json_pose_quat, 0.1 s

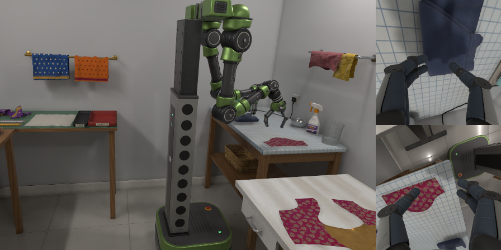R 417 -146 1001, -5 0 -100, -97 23 5, 73, tips 0 -46 145, 12 44 146, -12 44 147. L 530 413 932, 0 23 -97, 3 97 23, 41, tips 0 30 145, 12 -29 147, -12 -28 147. Base. Camera -485 -1635 1478, 23 93 -30, 97 -22 6
{"right": {"position": [0.417, -0.146, 1.001], "rotation": [0.020, 0.620, -0.784, -0.016], "gripper": 0.073, "thumb": [0.000, -0.046, 0.145], "index": [0.012, 0.044, 0.146], "middle": [-0.012, 0.044, 0.147]}, "left": {"position": [0.530, 0.413, 0.932], "rotation": [0.000, -0.014, -0.993, -0.118], "gripper": 0.041, "thumb": [0.000, 0.030, 0.145], "index": [0.012, -0.029, 0.147], "middle": [-0.012, -0.028, 0.147]}, "base": [0.000, 0.000, 0.000]}

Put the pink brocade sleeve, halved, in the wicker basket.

{"right": {"position": [0.429, -0.144, 0.996], "rotation": [0.017, 0.628, -0.778, -0.016], "gripper": 0.067, "thumb": [0.000, -0.043, 0.145], "index": [0.012, 0.043, 0.146], "middle": [-0.012, 0.043, 0.147]}, "left": {"position": [0.532, 0.389, 0.938], "rotation": [-0.001, -0.061, -0.992, -0.109], "gripper": 0.042, "middle": [-0.012, -0.029, 0.147]}}
